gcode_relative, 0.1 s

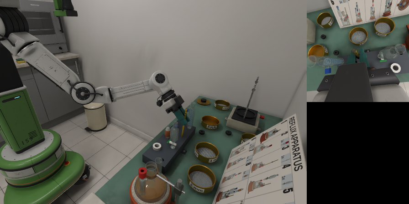R 959 337 141, 69 -2 -72, -4 -100 0, 14. Base. Camera 1154 -251 553, -47 75 -47, 84 54 2

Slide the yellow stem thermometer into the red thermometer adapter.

G91 G1 X0.1 Y0.1 Z3.2 A0.0 B0.0 C0.0 S0.0
